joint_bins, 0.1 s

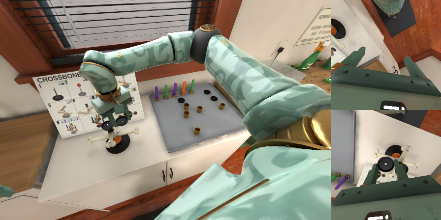R joints 106 25 -99 99 -116 99 32, 485 -81 183, 0 1 -100, -19 98 1, 44. L joints 102 62 -75 136 147 -126 146, 352 240 262, 0 0 -100, -45 89 0, 110. Torso joints 279. Base. Head -37 48. Camera 154 -47 552, 54 -40 -74, -60 -80 0

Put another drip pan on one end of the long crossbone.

128 113 129 111 130 130 126 90 128 128 128 128 128 128 128 255 128 128 128 128 128 128
